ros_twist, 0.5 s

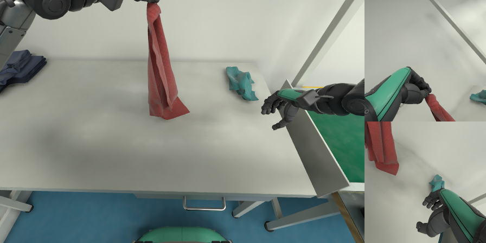R 444 -274 924, 0 16 -99, 98 17 2, 44, tips 15 17 124, 21 76 126, 4 77 125, -13 78 122, -28 80 109. L 565 65 1200, 62 -37 -69, -59 37 -72, 0, tips 14 -47 123, 22 -48 125, 3 -51 126, -12 -47 122, -28 -49 110. Base. Head 0 46. Camera 123 0 1315, 62 0 -78, 0 -100 0

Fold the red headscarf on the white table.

right_twist: {linear: {x: 0.005, y: 0.025, z: 0.025}, angular: {x: 0.59, y: 0.04, z: -0.31}}
right_gripper: {position: 0.045}
right_thumb: {thumb_x: 0.000, thumb_y: 0.000, thumb_z: 0.000}
right_index: {index_x: 0.000, index_y: 0.000, index_z: 0.000}
right_middle: {middle_x: 0.000, middle_y: 0.000, middle_z: 0.000}
right_ring: {ring_x: 0.000, ring_y: 0.000, ring_z: 0.000}
right_little: {little_x: 0.000, little_y: 0.000, little_z: 0.000}
left_twist: {linear: {x: 0.009, y: -0.026, z: 0.050}, angular: {x: -0.03, y: -0.06, z: 0.23}}
left_gripper: {position: 0.000}
left_thumb: {thumb_x: 0.000, thumb_y: 0.000, thumb_z: 0.000}
left_index: {index_x: 0.000, index_y: 0.000, index_z: 0.000}
left_middle: {middle_x: 0.000, middle_y: 0.000, middle_z: 0.000}
left_ring: {ring_x: 0.000, ring_y: 0.000, ring_z: 0.000}
left_little: {little_x: 0.000, little_y: 0.000, little_z: 0.000}
cmd_vel: {linear: {x: 0.000, y: 0.000}, angular: {z: 0.000}}
head: {pan: 0.00, tilt: 0.00}
